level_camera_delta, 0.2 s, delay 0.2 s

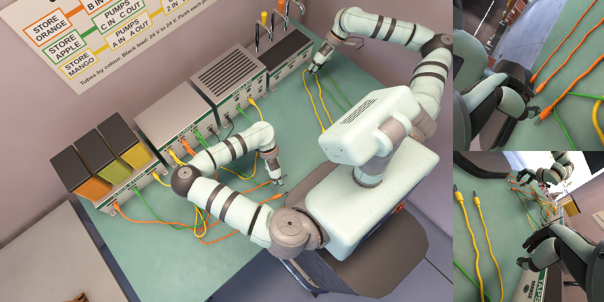R 242 957 724, -9 99 8, -77 -2 -63, 20, tips 12 23 104, 18 55 105, 4 55 105. L 63 1039 330, 10 100 2, -36 1 93, 20, tips 12 -23 104, 18 -55 105, 3 -56 106. Base. Camera 1104, -10 92 39, 99 10 0

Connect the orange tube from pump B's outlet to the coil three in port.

R496498496500500499499t500500500i500500500m500501500 L496501497500500499501t500501500i500500500m500500500 B500481500
